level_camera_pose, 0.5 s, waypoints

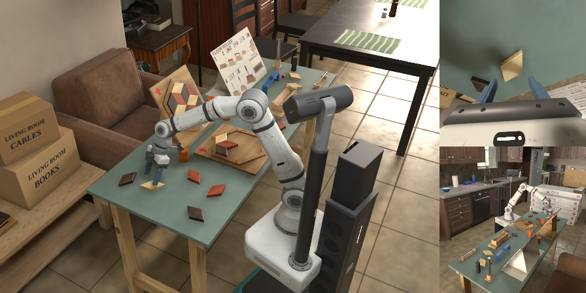R -285 1123 1303, -33 92 -21, 54 0 -84, 68. Base. Camera 1179, 0 60 80, 100 0 0
R429781576467592479554500416068 B500500500

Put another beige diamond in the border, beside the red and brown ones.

R428784575467592479554500416068
